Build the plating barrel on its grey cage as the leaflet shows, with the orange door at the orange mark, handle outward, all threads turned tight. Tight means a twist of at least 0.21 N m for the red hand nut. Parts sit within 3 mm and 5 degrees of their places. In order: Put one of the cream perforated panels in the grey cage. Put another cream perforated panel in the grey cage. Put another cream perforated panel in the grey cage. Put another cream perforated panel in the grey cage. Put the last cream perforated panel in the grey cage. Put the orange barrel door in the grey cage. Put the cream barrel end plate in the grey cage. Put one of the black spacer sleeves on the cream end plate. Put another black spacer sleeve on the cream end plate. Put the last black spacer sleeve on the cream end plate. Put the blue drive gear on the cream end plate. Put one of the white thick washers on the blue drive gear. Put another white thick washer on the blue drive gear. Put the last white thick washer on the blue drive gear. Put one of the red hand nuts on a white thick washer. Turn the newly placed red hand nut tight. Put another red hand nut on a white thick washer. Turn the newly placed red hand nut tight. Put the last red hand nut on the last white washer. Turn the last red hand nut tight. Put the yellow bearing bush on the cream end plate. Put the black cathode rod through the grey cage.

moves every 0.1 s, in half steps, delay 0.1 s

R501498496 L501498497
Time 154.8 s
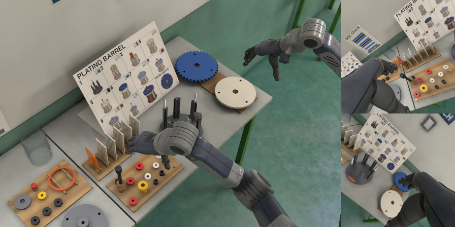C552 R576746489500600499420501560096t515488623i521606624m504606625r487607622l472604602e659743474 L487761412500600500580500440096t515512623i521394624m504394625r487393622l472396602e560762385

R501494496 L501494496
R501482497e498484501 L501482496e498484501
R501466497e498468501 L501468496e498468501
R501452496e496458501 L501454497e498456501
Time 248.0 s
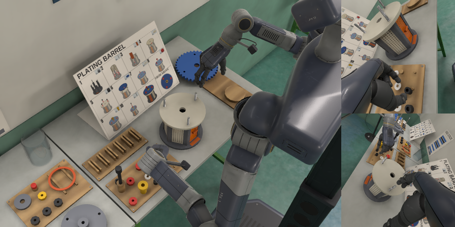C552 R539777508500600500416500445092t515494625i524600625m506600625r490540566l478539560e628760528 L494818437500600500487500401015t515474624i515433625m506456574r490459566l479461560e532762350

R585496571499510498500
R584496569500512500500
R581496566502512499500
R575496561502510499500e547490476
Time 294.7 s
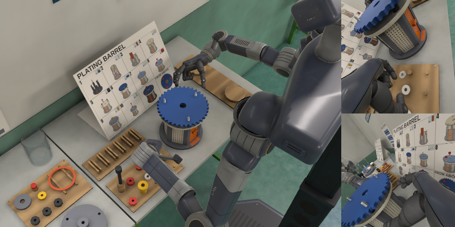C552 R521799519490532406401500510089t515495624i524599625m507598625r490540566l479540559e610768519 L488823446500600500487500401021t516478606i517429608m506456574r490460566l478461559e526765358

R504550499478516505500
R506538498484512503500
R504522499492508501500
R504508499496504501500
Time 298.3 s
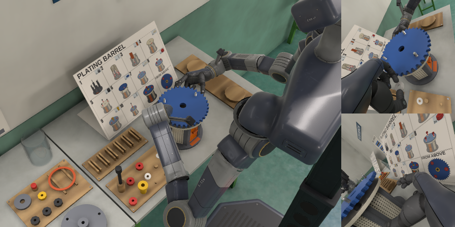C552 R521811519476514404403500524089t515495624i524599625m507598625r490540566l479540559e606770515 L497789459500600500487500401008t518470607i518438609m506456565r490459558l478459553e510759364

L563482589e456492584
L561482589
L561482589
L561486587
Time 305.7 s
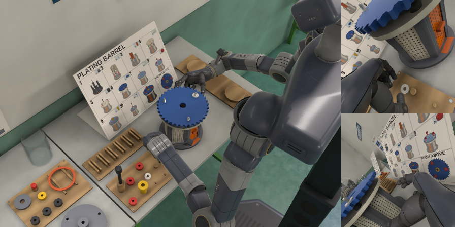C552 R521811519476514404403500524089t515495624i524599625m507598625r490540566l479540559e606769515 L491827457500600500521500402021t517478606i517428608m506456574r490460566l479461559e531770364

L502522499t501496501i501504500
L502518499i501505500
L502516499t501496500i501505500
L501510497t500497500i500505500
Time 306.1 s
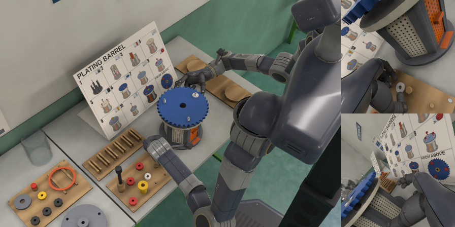C552 R521811519476514404403500524089t515495624i524599625m507598625r490540566l479540559e606769515 L491832457500600500521500402016t517475607i517432608m506456574r490460566l479461559e532770364

Li500505500
Lt500498500i500505500
L502498499t500497500i500505500
Lt500497500i500505500
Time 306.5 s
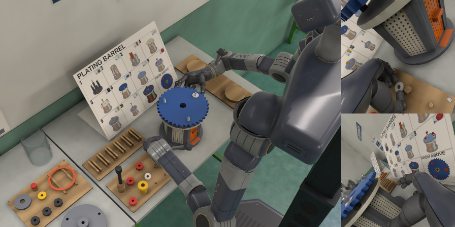C552 R521811519476514404403500524089t515495624i524599625m507598625r490540566l479540559e606769515 L491833457500600500521500402010t517472607i518438608m506456574r490460566l479461559e532771365

L502498499t500496500i501505500
L502490499t500496500i500501500
L501480497t500496500
L501472497t500497500
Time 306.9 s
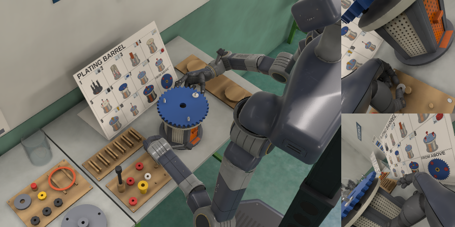C552 R521811519476514404403500524089t515495624i524599625m507598625r490540566l479540559e606769515 L491831458500600500521500402004t517467607i518441608m506456574r490460566l479461559e532771365

L501466497t500497500
L502444499t500497500
L502420499t500497500
L502404499t500497500
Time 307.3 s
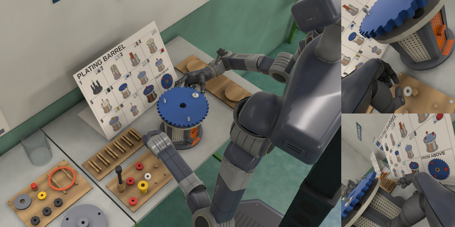C552 R521811519476514404403500524089t515495624i524599625m507598625r490540566l479540559e606769515 L491824457500600500521500402001t517464607i518441608m506456574r490460566l479461559e531770363

L502396499
L504392505t500498500
L503398516t500497500
L508420548t500497500
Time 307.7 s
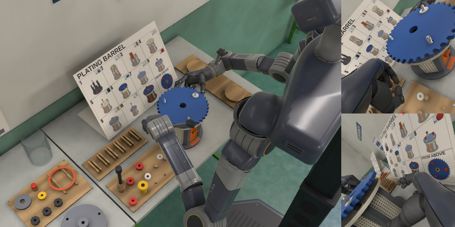C552 R521811519476514404403500524089t515495624i524599625m507598625r490540566l479540559e606769515 L491798458500600500521500402000t517461607i518441608m506456574r490460566l479461559e525767363

L512444580499500498500t500496499
L514460599t501499498i501503498
L515464602t500498500i500504500e423468587
L516470598t500499500i501505500e437466584
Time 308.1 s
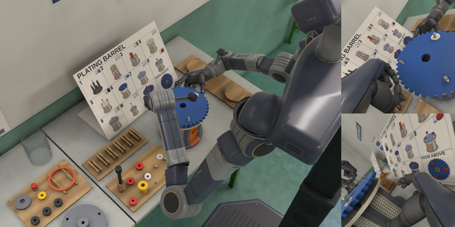C552 R521811519476514404403500524089t515495624i524599625m507598625r490540566l479540559e606769515 L493787476501600499521499402000t518458606i519442607m506456574r490460566l479461559e509763376

L514480586i500504501e456472578
L510504556i501505500e484490547
L506526523t500498499i500502499e503504516
L503524503t500497499i500503498m500500498r500499498l500500498
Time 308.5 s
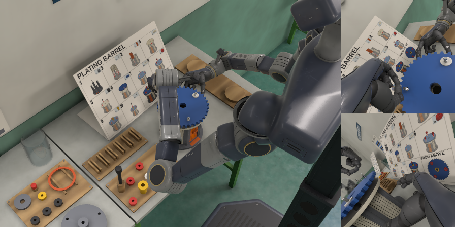C552 R521811519476514404403500524089t515495624i524599625m507598625r490540566l479540559e606769515 L495785492501600499521499402000t517458607i519446609m506456574r490460566l479461559e499757392

Li500502498m500500497r500500497
L499500498502500499500m500500497r500500497l501500497
Lt501497498m500500497r500500497l501499498
Lm500500497
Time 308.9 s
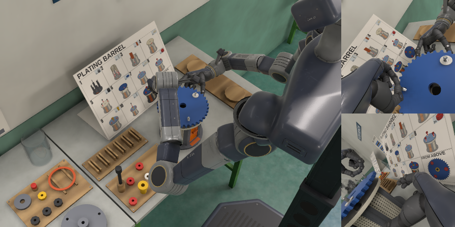C552 R521811519476514404403500524089t515495624i524599625m507598625r490540566l479540559e606769515 L495787492501600500521500402000t517457607i519446608m506456571r490460563l479461557e500758392

L503496497l500499499
L501482491t500503500i500498499m500501500r500500501l500500501
L500468481t500512501i499489500m500501503r500500502l500500502
L497478453t498520500i498485499m500501504r500499503
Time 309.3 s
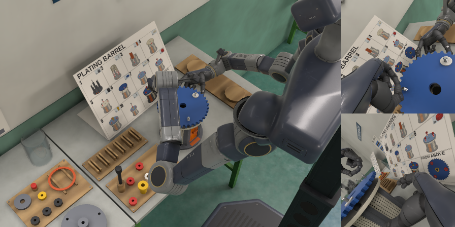C552 R521811519476514404403500524089t515495624i524599625m507598625r490540566l479540559e606769515 L495785492501600500521500402000t518457606i519445608m507456569r490460562l479460556e500758391

L494496426t499517501i498485500r500500502l500500502
L492512408t500510500i499492500m500499503r500500502e542524423
Re499496509 L493520403t500504500e554522421
L492534408498500501500l500501501e566524427
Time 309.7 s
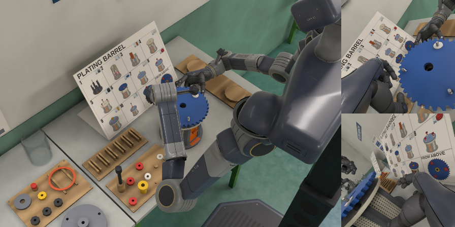C552 R521811519476514404403500524089t515495624i524599625m507598625r490540566l479540559e606770515 L494784478501600501522501402018t517476607i517429608m507457573r490459565l478460558e506761379

L493548416e575524435
L495566434e574522450
L497580453e566518465
L497592473e553514482
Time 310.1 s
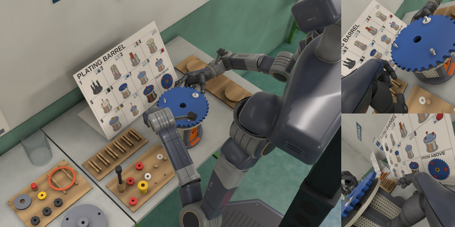C552 R521811519476514404403500525089t515495624i524599625m507598625r490540566l479540559e607769516 L492794460501600501522501402021t517478607i517429608m507456574r490459565l478461559e522767365

L501596489e538512494
L503592497499500503500
L501582497
L501560497
